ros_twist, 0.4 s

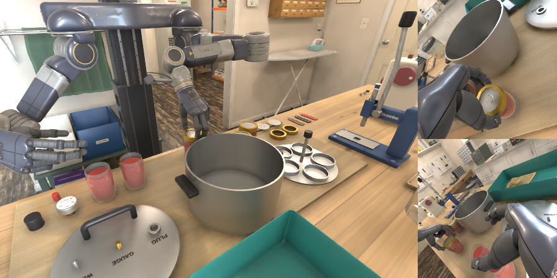R 455 -299 204, -25 91 -34, 96 27 0, 79, tips 15 0 125, 24 94 126, 6 94 125, -10 40 66, -21 39 60. L 414 26 106, 1 0 -100, -100 -10 -1, 60, tips 14 -8 124, 24 -83 125, 6 -83 126, -10 -40 66, -22 -39 59. Base. Camera 966 -279 450, -72 48 -50, 55 83 0

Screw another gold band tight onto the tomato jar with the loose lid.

right_twist: {linear: {x: -0.001, y: 0.003, z: 0.001}, angular: {x: 0.00, y: 0.00, z: 0.00}}
right_gripper: {position: 0.079}
right_thumb: {thumb_x: 0.000, thumb_y: 0.000, thumb_z: 0.000}
right_index: {index_x: 0.000, index_y: 0.000, index_z: 0.000}
right_middle: {middle_x: 0.000, middle_y: 0.000, middle_z: 0.000}
right_ring: {ring_x: 0.000, ring_y: 0.000, ring_z: 0.000}
right_little: {little_x: 0.000, little_y: 0.000, little_z: 0.000}
left_twist: {linear: {x: -0.002, y: 0.002, z: -0.001}, angular: {x: 0.01, y: 0.01, z: 0.01}}
left_gripper: {position: 0.043}
left_thumb: {thumb_x: 0.006, thumb_y: -0.054, thumb_z: -0.012}
left_index: {index_x: -0.001, index_y: 0.030, index_z: -0.005}
left_middle: {middle_x: -0.001, middle_y: 0.025, middle_z: -0.008}
left_ring: {ring_x: 0.000, ring_y: 0.000, ring_z: -0.008}
left_little: {little_x: 0.001, little_y: -0.001, little_z: -0.009}
cmd_vel: {linear: {x: 0.000, y: 0.000}, angular: {z: 0.000}}
